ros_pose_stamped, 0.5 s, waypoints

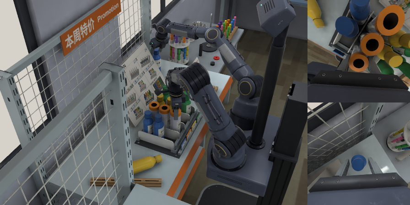R 704 -450 147, 33 -17 -93, -46 -89 0, 58. L 369 36 146, 0 0 -100, 47 -88 0, 52. Base. Camera -113 1234 1278, 35 -69 -64, -90 -43 -2
right_pose: {position: {x: 0.7045, y: -0.4499, z: 0.1473}, orientation: {x: 0.955, y: -0.230, z: 0.182, w: 0.043}}
right_gripper: {position: 0.0581}
left_pose: {position: {x: 0.3690, y: 0.0360, z: 0.1461}, orientation: {x: -0.970, y: -0.243, z: 0.002, w: 0.000}}
left_gripper: {position: 0.0521}
base: {forward: 0.0000, left: 0.0000, turn_left: 0.000}

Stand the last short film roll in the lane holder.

right_pose: {position: {x: 0.7048, y: -0.4500, z: 0.1467}, orientation: {x: 0.955, y: -0.230, z: 0.182, w: 0.043}}
right_gripper: {position: 0.0190}
left_pose: {position: {x: 0.3690, y: 0.0361, z: 0.1456}, orientation: {x: -0.970, y: -0.243, z: 0.002, w: 0.000}}
left_gripper: {position: 0.0650}
base: {forward: 0.0000, left: 0.0001, turn_left: 0.000}
